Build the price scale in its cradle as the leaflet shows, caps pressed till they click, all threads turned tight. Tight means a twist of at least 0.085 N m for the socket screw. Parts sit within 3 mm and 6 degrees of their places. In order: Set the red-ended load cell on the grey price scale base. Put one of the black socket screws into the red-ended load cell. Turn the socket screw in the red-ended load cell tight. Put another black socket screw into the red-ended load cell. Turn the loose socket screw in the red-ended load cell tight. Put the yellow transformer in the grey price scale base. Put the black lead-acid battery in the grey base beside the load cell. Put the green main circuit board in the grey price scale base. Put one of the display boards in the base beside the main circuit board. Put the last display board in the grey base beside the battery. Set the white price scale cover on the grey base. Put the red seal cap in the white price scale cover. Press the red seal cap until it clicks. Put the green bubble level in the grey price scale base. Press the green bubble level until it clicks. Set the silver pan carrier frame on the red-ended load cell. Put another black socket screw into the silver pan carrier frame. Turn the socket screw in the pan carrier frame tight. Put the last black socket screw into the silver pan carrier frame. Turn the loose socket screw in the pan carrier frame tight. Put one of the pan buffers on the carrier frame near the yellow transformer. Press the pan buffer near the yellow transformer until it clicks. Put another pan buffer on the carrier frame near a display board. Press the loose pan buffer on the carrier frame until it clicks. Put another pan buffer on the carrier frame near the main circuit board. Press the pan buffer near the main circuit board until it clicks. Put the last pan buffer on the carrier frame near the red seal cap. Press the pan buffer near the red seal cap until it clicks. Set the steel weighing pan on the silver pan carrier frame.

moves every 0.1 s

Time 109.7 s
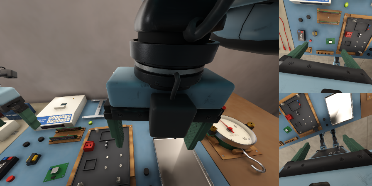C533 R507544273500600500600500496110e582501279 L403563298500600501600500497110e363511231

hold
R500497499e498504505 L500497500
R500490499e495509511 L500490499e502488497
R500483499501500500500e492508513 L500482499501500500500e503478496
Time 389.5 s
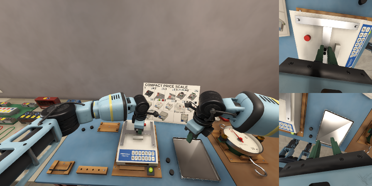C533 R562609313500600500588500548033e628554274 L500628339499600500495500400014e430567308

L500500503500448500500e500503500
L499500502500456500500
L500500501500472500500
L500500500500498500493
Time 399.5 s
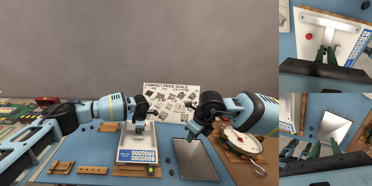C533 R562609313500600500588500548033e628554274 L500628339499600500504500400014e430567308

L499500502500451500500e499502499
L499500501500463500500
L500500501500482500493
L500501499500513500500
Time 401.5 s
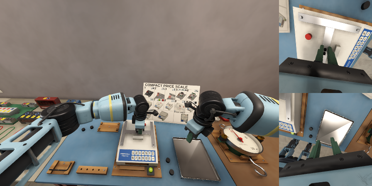C533 R562609313500600500588500548033e628554274 L500628339500600500504500400014e429567308

L499500502499450501500e501502500
L499501502499463500500
L500500501500482500493
L500500499500513500500
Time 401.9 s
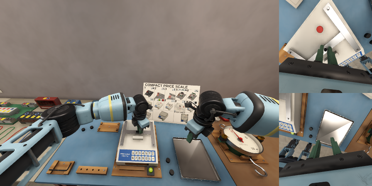C533 R562609313500600500588500548033e628554274 L499628340500600500554500416013e429568307

L501500498500539500500
L501500498500550500500
L500500498500553500500e499494501
L500500498500553499497
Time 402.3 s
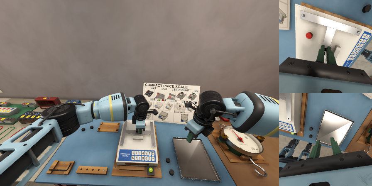C533 R562609313500600500588500548033e628554274 L500628339500600500491500400009e430567308

L499500498500550499504
L499500498500536500500
L499500499500517500510
L500500500500487500506e501498500
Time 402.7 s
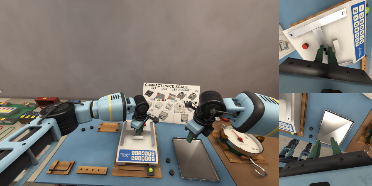C533 R562609313500600500588500548033e628554274 L499628338500600500442500418019e429566308

L501500502500462500500
L501500503500450500500
L500501502500448500500
L500500503500447501500e501502500
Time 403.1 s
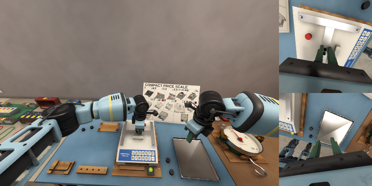C533 R562609313500600500588500548033e628554274 L500628339500600500504500400014e429568308

L500500502499451501500
L500500501500464500500
L500500501500483500492
L500500500500512500500
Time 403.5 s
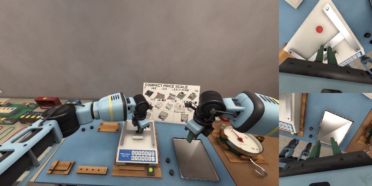C533 R562609313500600500588500548033e628554274 L500628339500600500554500416009e430568307

L500500499500538500500
L500500498500550499500e499494501
L500500498500553499497
L499500498501553500504
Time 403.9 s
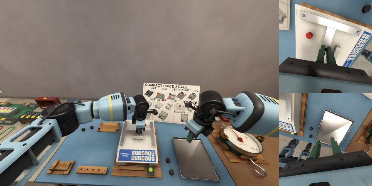C533 R562609313500600500588500548033e628554274 L500628339500600500491500400009e429567308

L499500498501550500500
L500500498500536500500
L500500499499518500510
L500500500500488500505e501498501
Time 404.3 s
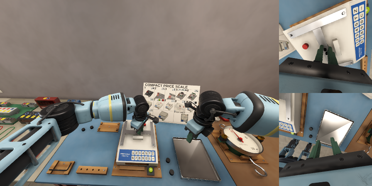C533 R562609313500600500588500548033e628554274 L500628338500600500442500419019e429566308

L501500502500461500500
L501500503500450500500
L500500502500448500500e501502500
L500499502500448500500
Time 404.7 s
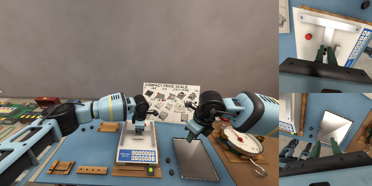C533 R562609313500600500588500548033e628554274 L500628339500600500504500400014e429567308

L499499503500451500500
L499500502499465500500
L500500500499482500486
L501500499500511500500
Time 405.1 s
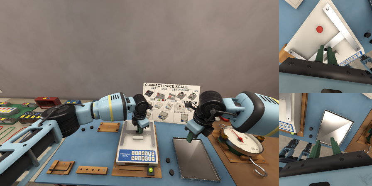C533 R562609313500600500588500548033e628554274 L499628340500600500552500415013e430568307

L500500499501537500500
L500500498500548500500e500494501
L500500498500547500500
L500500499500529500500
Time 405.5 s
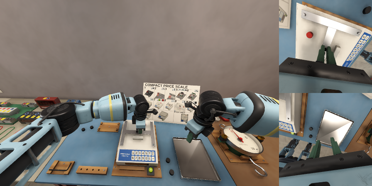C533 R562609313500600500588500548033e628554274 L500628339500600500504500400008e430567308

L500500500500511500500
hold
hold
L500500499500515500500
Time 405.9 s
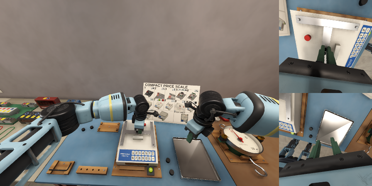C533 R562609313500600500588500548033e628554274 L500628339500600500487500401008e430567308

L500500499500529500500
L499500499500535500500
L499500499500533500500e498495501
L499500499500521500500
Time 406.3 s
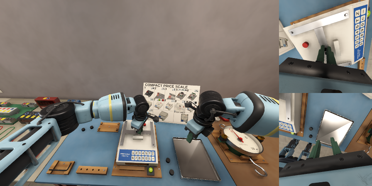C533 R562609313500600500588500548033e628554274 L499628338500600500444500417009e429565308

hold
hold
hold
L500500500500500500510
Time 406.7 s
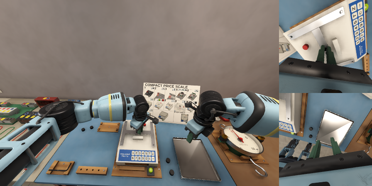C533 R562609313500600500588500548033e628554274 L499628338500600501438500421008e429565308

L500500500500500500505
hold
hold
L500496500
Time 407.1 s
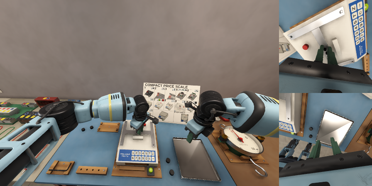C533 R562609313500600500588500548033e628554274 L499628338500600501438500421013e429565308

L500489500
L494483501
L485482503
L472489505499501500527
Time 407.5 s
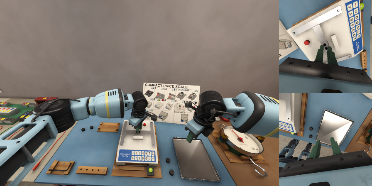C533 R562609313500600500588500548033e628554274 L496622338500600501438500421013e426562308

L460499507499502500500
L452506509500502500500e461499491
L449509510500502500500e460499489
L448509510500502500500e462501487
